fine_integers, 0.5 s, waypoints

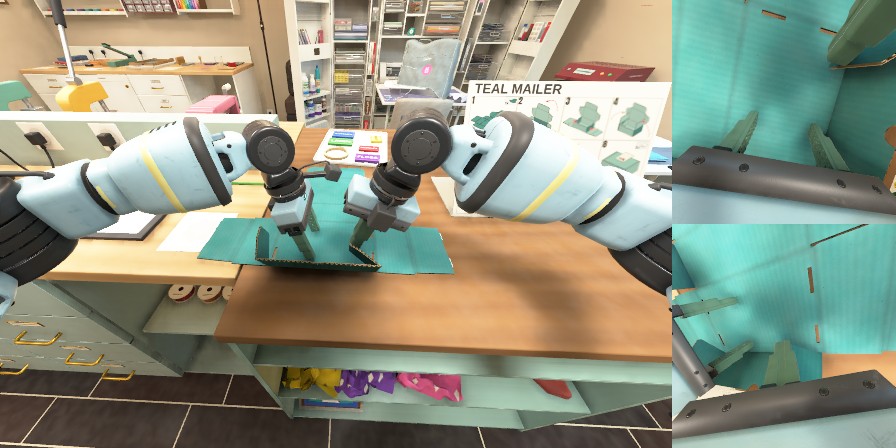R 520 -39 910, 3 34 -94, -6 -94 -34, 0. L 558 51 877, -2 -26 -97, -100 6 0, 70. Base. Head 0 42. Camera 225 0 1219, 74 0 -67, 0 -100 0
52036,-3870,91007,-27898,942,-252,0,55798,5130,87680,20121,-21402,2667,7007,0,0,0,0,7339

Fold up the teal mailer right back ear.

60240,-12437,93777,-29666,978,-212,0,55805,5113,86504,20129,-21354,2533,7046,0,0,0,21,7336
